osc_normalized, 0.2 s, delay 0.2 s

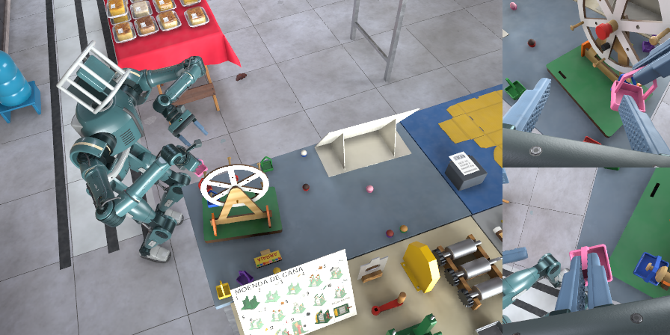R 467 -147 306, 16 52 -84, 83 -53 -18, 5. L 448 -51 329, 74 -36 -57, -51 -85 -12, 76. Base. Camera 1007 -1119 1631, -19 58 -79, 98 20 -9

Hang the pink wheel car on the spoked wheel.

[0.052, 0.136, 0.063, -0.007, -0.008, 0.022, 0.94, 0.000, 0.000, 0.000, 0.000, 0.000, 0.000, -0.38, 0.000, 0.000, 0.000]
